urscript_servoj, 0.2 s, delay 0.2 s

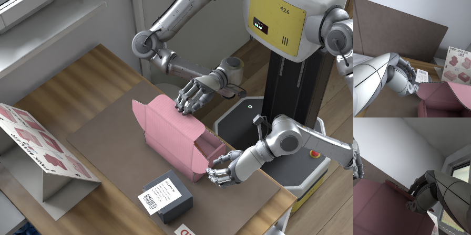R joints 52 25 -84 122 -51 -105 84, 550 8 228, 91 -1 -41, 41 0 91, 21, tips 16 33 133, 25 70 134, 6 69 134, -11 69 130. L joints 25 54 -24 132 34 -60 97, 623 194 202, 26 -72 -64, -95 -31 -5, 22, tips 15 -31 134, 25 -70 135, 6 -69 136, -11 -71 131. Torso joints 695. Base. Camera 1228 713 1591, -39 -43 -82, -70 71 -4
servoj([0.9155, 0.4428, -1.4603, 2.1305, -0.8967, -1.8254, 1.4663]) # right
rq_move(204) # right
set_thumb([0.016, 0.033, 0.133]) # right
set_index([0.025, 0.070, 0.134]) # right
set_middle([0.006, 0.069, 0.134]) # right
set_ring([-0.011, 0.069, 0.130]) # right
servoj([0.4299, 0.9487, -0.4260, 2.3018, 0.6016, -1.0448, 1.6849]) # left
rq_move(201) # left
set_thumb([0.015, -0.031, 0.134]) # left
set_index([0.025, -0.070, 0.135]) # left
set_middle([0.006, -0.069, 0.136]) # left
set_ring([-0.011, -0.071, 0.131]) # left
set_torso([0.695])
set_base([0.000, 0.000, 0.0000])

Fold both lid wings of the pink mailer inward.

servoj([0.8660, 0.3466, -1.2124, 2.2722, -0.7003, -1.7568, 1.2152]) # right
rq_move(199) # right
set_thumb([0.016, 0.032, 0.134]) # right
set_index([0.025, 0.071, 0.135]) # right
set_middle([0.006, 0.070, 0.135]) # right
set_ring([-0.011, 0.069, 0.131]) # right
servoj([0.4297, 0.9479, -0.4269, 2.3008, 0.6001, -1.0448, 1.6848]) # left
set_middle([0.007, -0.069, 0.135]) # left
set_base([0.000, 0.000, -0.0003])
